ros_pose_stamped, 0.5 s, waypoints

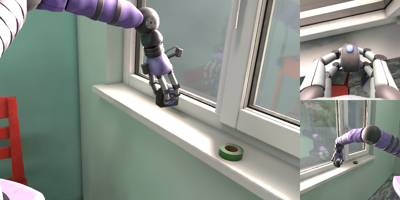R 638 -276 80, 20 -29 -94, -82 -57 0, 26, tips 18 -20 146, 18 22 147, -18 23 146, -18 -19 146. Camera -233 -329 379, 93 11 -34, 14 -99 5
pose: {position: {x: 0.6380, y: -0.2760, z: 0.0796}, orientation: {x: 0.872, y: -0.456, z: 0.158, w: 0.084}}
gripper: {position: 0.0261}
thumb: {thumb_x: 0.0184, thumb_y: -0.0204, thumb_z: 0.1463}
index: {index_x: 0.0184, index_y: 0.0217, index_z: 0.1466}
middle: {middle_x: -0.0184, middle_y: 0.0231, middle_z: 0.1462}
ring: {ring_x: -0.0184, ring_y: -0.0192, ring_z: 0.1463}

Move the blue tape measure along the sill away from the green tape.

pose: {position: {x: 0.6893, y: -0.2201, z: 0.0491}, orientation: {x: 0.876, y: -0.447, z: 0.163, w: 0.081}}
gripper: {position: 0.0111}
thumb: {thumb_x: 0.0184, thumb_y: -0.0033, thumb_z: 0.1396}
index: {index_x: 0.0184, index_y: -0.0043, index_z: 0.1356}
middle: {middle_x: -0.0184, middle_y: -0.0006, middle_z: 0.1367}
ring: {ring_x: -0.0184, ring_y: 0.0042, ring_z: 0.1358}
